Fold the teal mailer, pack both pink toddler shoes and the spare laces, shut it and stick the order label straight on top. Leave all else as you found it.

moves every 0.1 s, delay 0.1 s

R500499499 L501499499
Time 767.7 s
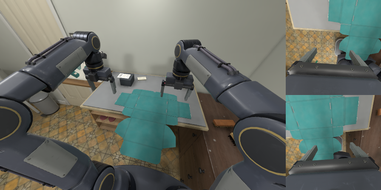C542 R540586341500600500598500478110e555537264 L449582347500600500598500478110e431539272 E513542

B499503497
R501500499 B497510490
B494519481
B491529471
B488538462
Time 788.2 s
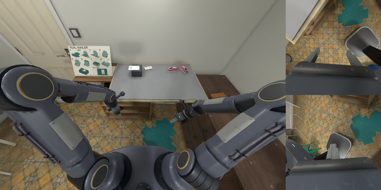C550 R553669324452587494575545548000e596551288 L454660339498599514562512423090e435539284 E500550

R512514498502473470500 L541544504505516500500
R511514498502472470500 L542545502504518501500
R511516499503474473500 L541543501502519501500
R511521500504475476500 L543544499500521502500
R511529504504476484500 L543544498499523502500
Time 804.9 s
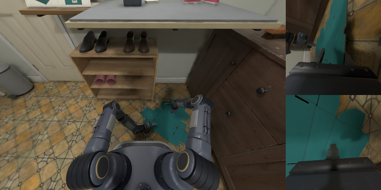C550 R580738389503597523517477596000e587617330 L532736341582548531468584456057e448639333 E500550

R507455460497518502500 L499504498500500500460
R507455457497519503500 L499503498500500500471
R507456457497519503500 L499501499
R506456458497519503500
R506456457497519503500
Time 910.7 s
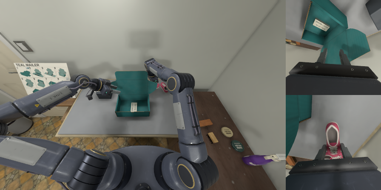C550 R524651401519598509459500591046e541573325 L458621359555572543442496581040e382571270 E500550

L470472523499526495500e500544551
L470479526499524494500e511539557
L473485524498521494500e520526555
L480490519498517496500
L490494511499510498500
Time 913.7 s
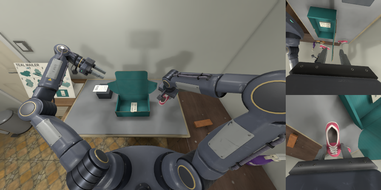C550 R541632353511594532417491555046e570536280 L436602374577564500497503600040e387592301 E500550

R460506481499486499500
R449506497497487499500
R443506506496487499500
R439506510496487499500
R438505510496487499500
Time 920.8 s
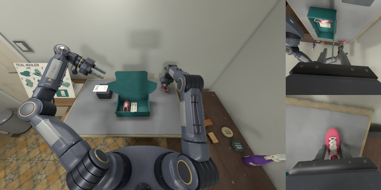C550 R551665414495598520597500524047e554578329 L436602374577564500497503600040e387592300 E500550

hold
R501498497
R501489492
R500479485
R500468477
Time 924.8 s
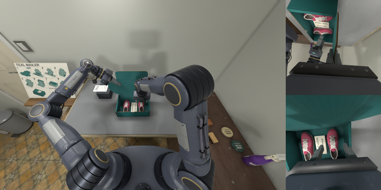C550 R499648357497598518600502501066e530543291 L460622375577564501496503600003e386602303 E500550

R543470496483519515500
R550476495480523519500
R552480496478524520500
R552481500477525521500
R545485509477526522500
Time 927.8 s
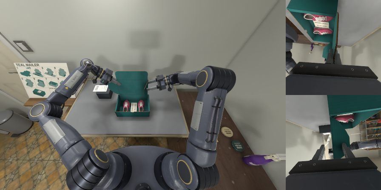C550 R505626375406534496503496400051e564558315 L460621375577564500497503600003e386602304 E500550

R489499501500500500471
R492500502
R495500502
R494500501
L502503498
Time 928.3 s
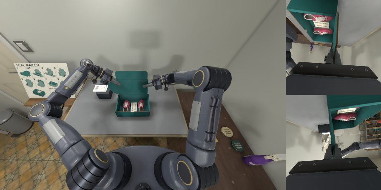C550 R500626375406535496503497400007e561558315 L459621375577564501496503600003e386602304 E500550

hold
hold
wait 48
L502503498500501500523
R495501500
R495502500e494501503 L501502498500500500530
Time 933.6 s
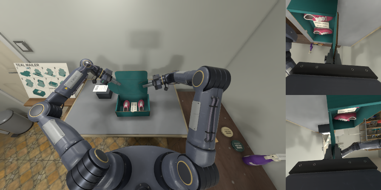C550 R500626376406535496503497400008e561558316 L459621375577564501496503600003e386602303 E500550

L493494499
L481484499500501500531
L469471500
L461465500499501500508
L459463501
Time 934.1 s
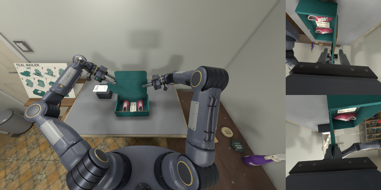C550 R499626376406534496503497400007e560559316 L450614375577564501496503600043e385599302 E500550

L461467502500501499505
L470482505500500496500
L479498508500500493506
R500502499 L488516512500500490500
L494526514500500489505
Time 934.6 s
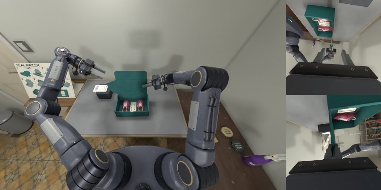C550 R499626376406534496503497400007e560559316 L433605378581558500497504600054e388596304 E500550

L496530515500499488500
L498530515500499487506
L501528513500500488500
L506526512500500490500
L515521508500499494500
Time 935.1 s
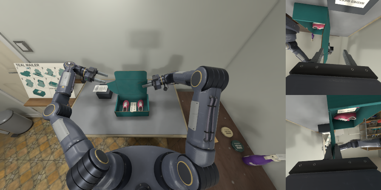C550 R499626376406534496503497400007e560559316 L432621386592538500498504600065e390611309 E500550

L523515503501499497509
L520507493
L515502483500500500500
L514499473e483515480
L521498468500501500489e483516477
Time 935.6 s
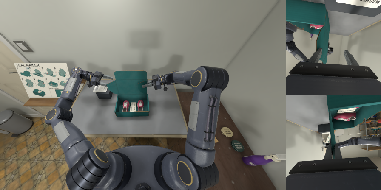C550 R499626376406534496503497400008e560559316 L440626384594534501497504600074e388619307 E500550

L531498471e487511482
L535498479500500500468e493506490
R500502500 L535498488e500506499
L531499496500500500460
L525499500
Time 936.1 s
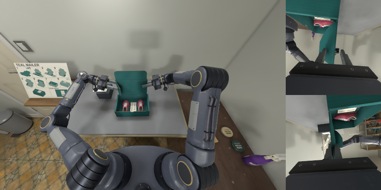C550 R499626376406534496503497400007e560559316 L456626373594534501498504600040e382625299 E500550

L518499500500500500475
L513499501
L510499500
L511500500500500500500
L510500500
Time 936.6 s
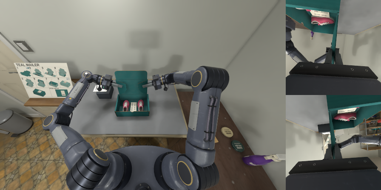C550 R500626376406534496503497400007e561559316 L462625374594534501497504600008e384625301 E500550

L510501500
hold
hold
hold
hold
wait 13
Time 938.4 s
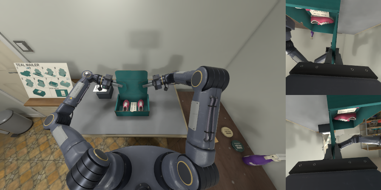C550 R500626376406534496503497400007e561559316 L463625375594534501498504600008e385625302 E500550

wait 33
L508501498500500501521
L507501498
L506501497500500501540
L504501496500500501540
L501501496500500501540
L492500496500499500540
L485499496500499500535
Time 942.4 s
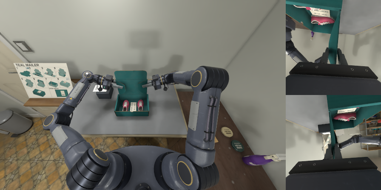C550 R499626376406534496503497400007e560559316 L463625374594534501498504600028e384625301 E500550

L478499496500500500500
L471499497
L462499498
R500502498 L458498499500500502500
R500502495505501500500 L473489500502499512500
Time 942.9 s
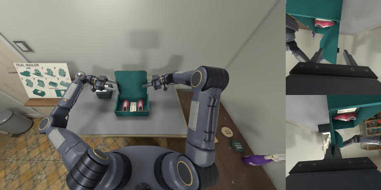C550 R499626376406534496503497400007e560559316 L452625372594534501498504600068e381625297 E500550

R500503490510501500500 L492478501504498524500
R500504485516500500500 L502476503505498529500
R500505483520500500500 L502480507505498530500
R500505485518500499500 L501481508505498530500
R500504488513500499500 L501479506505497530500
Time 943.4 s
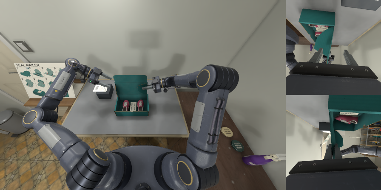C550 R499627371406533504502519402007e563554311 L442617374573568507494496600070e382602298 E500550

R500503493507501499500 L501477503506497529500
L501474500506497529500
R500501499501500500500 L501471498505497529500
L501470496505498528500
L500474496504498524500
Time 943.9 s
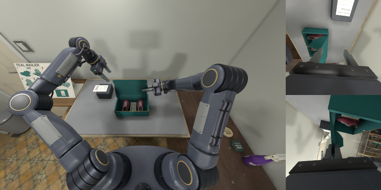C550 R499627368406532508502531405007e565553309 L443604376526595517495484599070e395575300 E500550

L500480496503498518500
L500489497502499510500
hold
hold
hold
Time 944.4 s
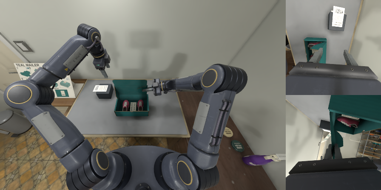C550 R499627368406532508503531405007e565553309 L442595375499598521498479598070e404565301 E500550

hold
hold
hold
L500500499
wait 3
L513501501500501500500
L527502502
L542502499
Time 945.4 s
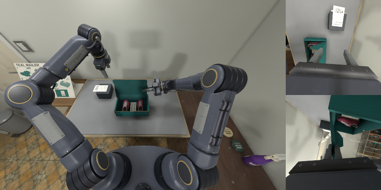C550 R499627368406532508503531405007e565553309 L444596376500598521498479598070e405565302 E500550

L551501494
L552501491
L548503488
L535507480
L521511472e497500498
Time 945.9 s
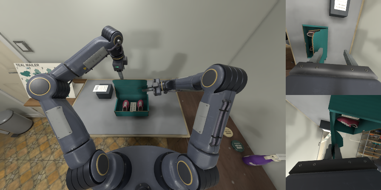C550 R499627368406532508503531405007e565553309 L469597373499598521498479598070e416564309 E500550

L508518470
L503525473500501499489
L500533483
L499539493499500500471
L499537501
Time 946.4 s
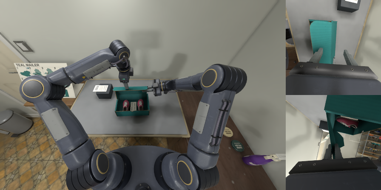C550 R499628368406533508503531405009e565553309 L476608361500598521499479598070e411565307 E500550

L499529504
L499517502
L499508498
L499506499
R500499500499501500521
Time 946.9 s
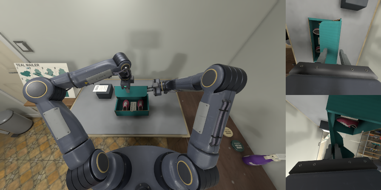C550 R499628368406533508503532405008e565553309 L475619361499598520499480598041e409568308 E500550

hold
R500498499499501501540
R501498498499501501539
R503498497498501500540
R507499497498501500530
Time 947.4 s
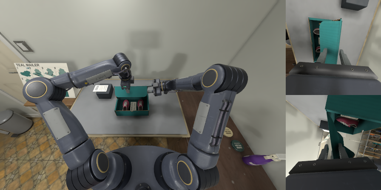C550 R499628368406532508502531405039e565552309 L476619360499598520499480598041e409568308 E500550

R512499497
R520500497
R528500497
R538500498
R548500499 L499504500501500500505
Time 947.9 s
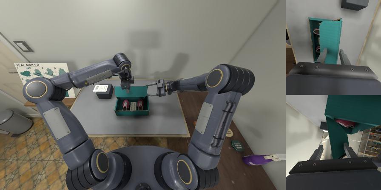C550 R508628366406532509501529404069e569552307 L476619360499598520499480598041e409568308 E500550

R554500499e515504499 L499508494502500500500e494504499
R555500499 L499514487502500499510
R547500499 L499521480503500499500
R535500499 L498526476504500500500
R519499499 L498524478504500500500
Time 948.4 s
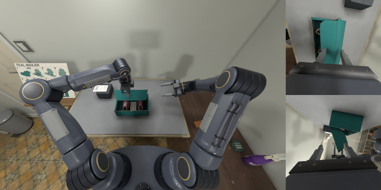C550 R535628366406532509501529404069e577554306 L476624355500598522499478598052e406569306 E500550

L498519483503500500500
L498512491
hold
hold
hold
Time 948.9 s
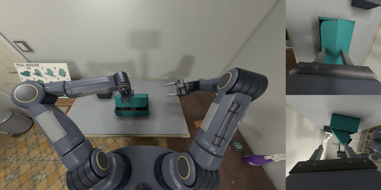C550 R540628367406532509501529404069e579555306 L476632348500597526499474597052e403568304 E500550

hold
hold
R498499499
hold
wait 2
L499505500502499500500
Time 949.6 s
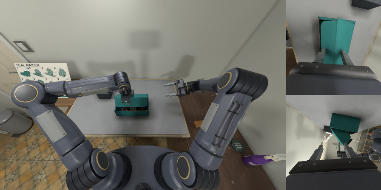C550 R539628367406532509501529404069e579555306 L476632348500597526499474597052e403568304 E500550

L499510499504498500500
L500516498506499500500
L500519496506499500500
L499521496504499500500e499507505
L499520495502500500528e499510507
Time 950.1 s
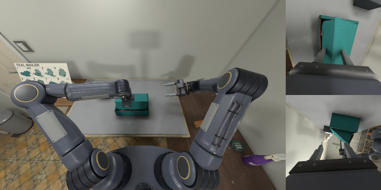C550 R539628367406532509501529404069e579555306 L476638346499595532497468595052e403568304 E500550

L499513491499500500500
L499507486497500500500
L499507484
L499511486
L500515490499500500500
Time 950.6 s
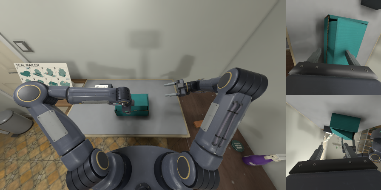C550 R539628366406532509501529404069e579555306 L476645341499595532497468595081e403570304 E500550

L500517494
L500515497
L500512498
hold
L499500499499500500485
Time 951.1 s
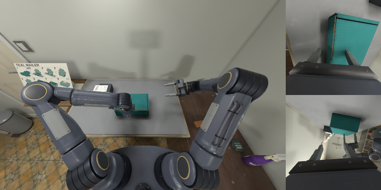C550 R539628366406532509501529404069e579555306 L476653338499595531497469595080e403573307 E500550

L496488501e496498495
L491476505500500500466e491493486
L477470514e482490474
L464470522500500500460e476493468
L455472527e475498468
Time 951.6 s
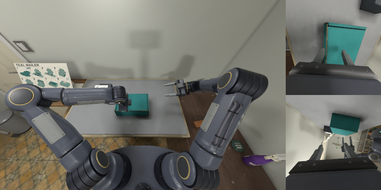C550 R539628366406532509501529404069e579555306 L469643342499595531497469595049e399570301 E500550

L453475528e479501473
L459480525e484502480
L470485518e492502489
L485492510
L495497503
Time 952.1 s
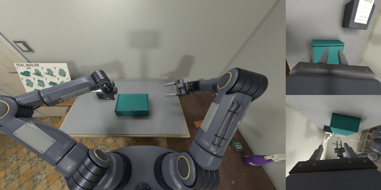C550 R539628366406533509501529404069e579555306 L448632355499595531497469595031e389570287 E500550

hold
hold
B500503500
B500510500
B499521500
B498533500
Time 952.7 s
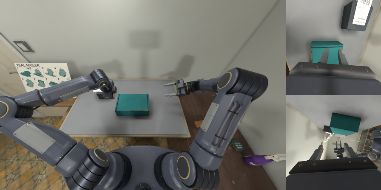C550 R539628366406532509501529404069e578555306 L448632355499595531497469595031e387570287 E500550

B498543500
B498551500
B498557500
R500500499 B497563500
B497566500
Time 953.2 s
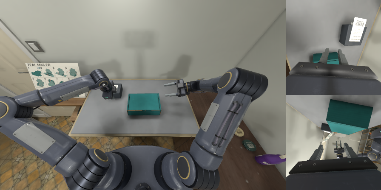C550 R539628366406532509501529404069e578555306 L448632355499595531497469595031e388570287 E500550

B497568500
B497566500
B497561500
B498557500
B498550501
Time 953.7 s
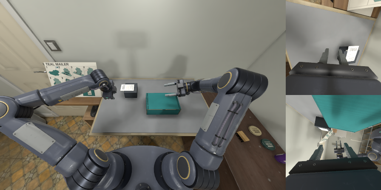C550 R539628366406533509501529404069e576555306 L448632355499595531497469595031e386570287 E500550

L501499499 B498542501
B499532500
B499521500
B499509500
hold
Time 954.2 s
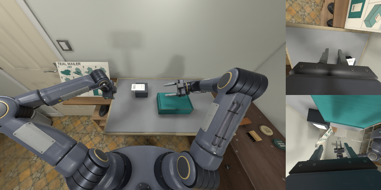C550 R540628366406533509501529404069e580555306 L449632355499595531497469595031e390570287 E500550

hold
hold
hold
R488500500500506495487 L494495493501489499492
R476501502501512489476 L489490487502477498486
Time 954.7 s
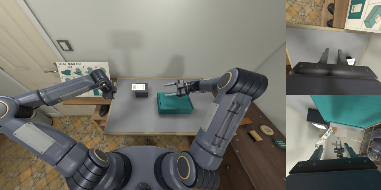C550 R539628366406533509501529404069e579555306 L448632355499595531497469595031e389570287 E500550

R463500503502518483500 L483484481504465498500
R456501505501522479462 L478481478504456497480e514469472
R453502504501524477500 L477480476504452497500e517469470
R453503505502524477500 L477480476505452497488e520471471
R453504506504524479500 L478480476505452497500
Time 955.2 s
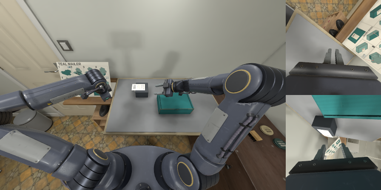C550 R519629369428558538479534408044e568540290 L439624346482594530438465570011e395556273 E500550

R455507505506522481500 L478481477504454497495
R462509503508518485500e472501508 L481485482504462497500
R471509503509513491500e492508519 L485489488503472498500
R476509503509511493500e490511523 L488491491502475499500
R476509504510510493500e474511520 L487492492503475498500
